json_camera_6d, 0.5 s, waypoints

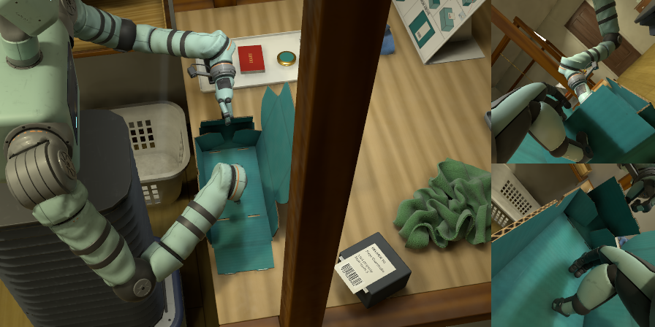R -20 67 1547, 18 59 79, 1 -80 60, 47, tips 12 10 104, 17 69 105, 3 70 105. L -48 -101 1554, 12 93 34, -16 -32 93, 28, tips 13 -11 90, 13 -67 92, 5 -37 63. Base. Camera 2082, -1 -61 -79
{"right": {"position": [-0.020, 0.067, 1.547], "rotation": [-0.984, 0.100, 0.149, 0.009, -0.802, 0.597], "gripper": 0.047, "thumb": [0.012, 0.010, 0.104], "index": [0.017, 0.069, 0.105], "middle": [0.003, 0.070, 0.105]}, "left": {"position": [-0.048, -0.101, 1.554], "rotation": [-0.981, 0.160, -0.109, -0.156, -0.319, 0.935], "gripper": 0.028, "thumb": [0.013, -0.011, 0.090], "index": [0.013, -0.067, 0.092], "middle": [0.005, -0.037, 0.063]}, "base": [0.000, 0.000, 0.000]}

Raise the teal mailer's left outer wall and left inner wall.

{"right": {"position": [-0.018, 0.074, 1.554], "rotation": [-0.984, 0.097, 0.147, 0.009, -0.805, 0.593], "gripper": 0.049, "thumb": [0.015, 0.010, 0.104], "index": [0.018, 0.074, 0.105], "middle": [0.003, 0.070, 0.105]}, "left": {"position": [-0.045, -0.094, 1.536], "rotation": [-0.980, 0.167, -0.112, -0.172, -0.409, 0.896], "gripper": 0.028, "thumb": [0.013, -0.011, 0.090], "index": [0.013, -0.067, 0.092], "middle": [0.005, -0.037, 0.063]}, "base": [0.000, 0.000, 0.000]}
